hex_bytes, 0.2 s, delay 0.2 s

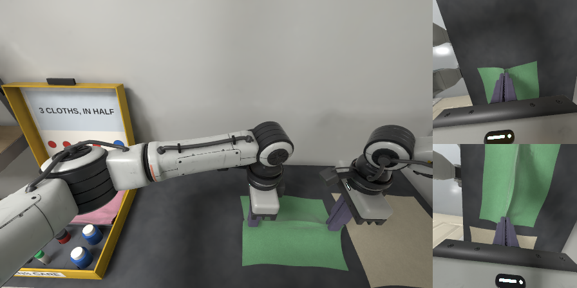R 292 495 261, 1 100 0, 3 0 100, 2. L 93 496 272, 0 100 0, 3 0 100, 2. Base. Head 3 41. Camera 549, 0 66 75, 100 0 0

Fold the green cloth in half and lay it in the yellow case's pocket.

8008037F3800800800FF27FE7FD7F4800800800FE1800800800800800
